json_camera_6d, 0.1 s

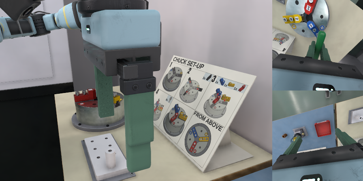R -20 41 242, 2 95 31, -36 -28 89, 110. L -150 -140 974, 3 95 30, -56 -23 79, 17. Base. Camera 413, -2 -95 -31
{"right": {"position": [-0.020, 0.041, 0.242], "rotation": [-0.933, 0.131, -0.336, -0.360, -0.281, 0.890], "gripper": 0.110}, "left": {"position": [-0.150, -0.140, 0.974], "rotation": [-0.825, 0.194, -0.530, -0.564, -0.234, 0.792], "gripper": 0.017}, "base": [0.000, 0.000, 0.000]}

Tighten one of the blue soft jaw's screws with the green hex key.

{"right": {"position": [-0.020, 0.041, 0.242], "rotation": [-0.933, 0.131, -0.336, -0.360, -0.281, 0.890], "gripper": 0.110}, "left": {"position": [-0.151, -0.143, 0.973], "rotation": [-0.976, 0.094, -0.199, -0.218, -0.285, 0.933], "gripper": 0.000}, "base": [0.000, 0.000, 0.000]}
